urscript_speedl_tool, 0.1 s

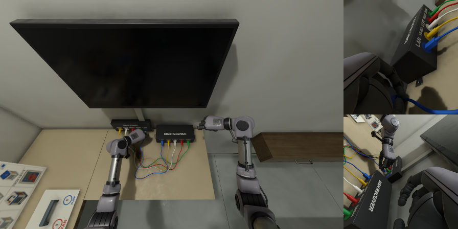R 188 612 326, -27 91 31, -95 -30 8, 10, tips 16 29 108, 22 64 109, 5 43 74, -11 40 66, -27 38 60. L -193 760 339, 14 89 44, -83 35 -44, 0, tips 13 -40 108, 21 -52 110, 5 -45 63, -12 -43 56, -28 -40 51. Base. Head 0 55. Camera 809, 0 82 57, 100 0 0

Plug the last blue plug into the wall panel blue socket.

speedl(in_tool([0.000, 0.000, 0.000, 0.00, 0.00, 0.00]), a=5) # right
rq_move(227) # right
set_thumb([0.000, 0.000, 0.000]) # right
set_index([0.000, 0.000, 0.000]) # right
set_middle([0.000, 0.000, 0.000]) # right
set_ring([0.000, 0.000, 0.000]) # right
set_little([0.000, 0.000, 0.000]) # right
speedl(in_tool([-0.002, -0.009, 0.002, 0.00, 0.00, 0.00]), a=5) # left
rq_move(255) # left
set_thumb([0.000, 0.020, 0.010]) # left
set_index([0.000, -0.020, 0.020]) # left
set_middle([0.000, 0.000, 0.000]) # left
set_ring([0.000, 0.000, 0.000]) # left
set_little([0.000, 0.000, 0.000]) # left
set_base([0.000, 0.000, 0.00])
set_head([0.00, 0.00])
